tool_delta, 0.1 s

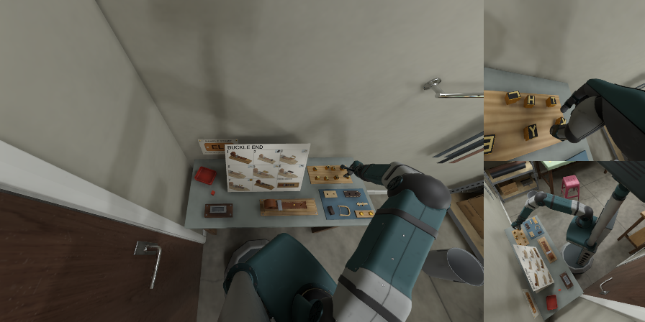R 604 834 403, -3 100 3, 66 0 75, 18, tips 15 24 125, 15 69 125, 6 44 74. Base. Head 55 60. Camera 904, 0 87 50, 100 0 0

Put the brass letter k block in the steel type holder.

R494503505500496496501t500500500i499501501m500500500 B500500500 E499500
